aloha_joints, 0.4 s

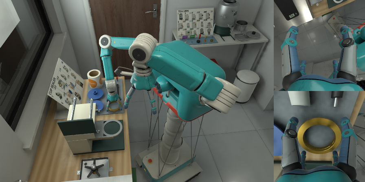R joints 69 67 -114 114 63 -44 -39, 327 -343 30, 0 0 -100, -36 93 0, 126, tips 0 -73 123, 72 0 123, 0 72 123, -72 0 123. L joints 134 60 -88 74 -49 116 -41, 398 226 651, 0 0 -100, 0 -100 0, 126, tips 0 73 123, 73 0 123, 0 -73 123, -73 0 123. Torso joints 532. Base. Camera 659 670 1190, -33 -63 -70, -87 49 -3
[2.336, 1.043, -1.529, 1.295, -0.859, 2.018, -0.711, 1.00, 0.000, 0.073, 0.123, 0.073, 0.000, 0.123, 0.000, -0.073, 0.123, -0.073, 0.000, 0.123, 1.206, 1.171, -1.998, 1.985, 1.098, -0.769, -0.676, 1.00, 0.000, -0.073, 0.123, 0.072, 0.000, 0.123, 0.000, 0.072, 0.123, -0.072, 0.000, 0.123, 0.532, 0.000, 0.000, 0.000]

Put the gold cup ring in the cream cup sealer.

[2.336, 1.042, -1.529, 1.294, -0.859, 2.018, -0.711, 1.00, 0.000, 0.073, 0.123, 0.073, 0.000, 0.123, 0.000, -0.073, 0.123, -0.073, 0.000, 0.123, 1.206, 1.170, -1.998, 1.985, 1.098, -0.770, -0.676, 0.97, 0.000, -0.068, 0.123, 0.067, 0.000, 0.123, 0.000, 0.067, 0.123, -0.067, 0.000, 0.123, 0.532, 0.000, 0.000, 0.000]
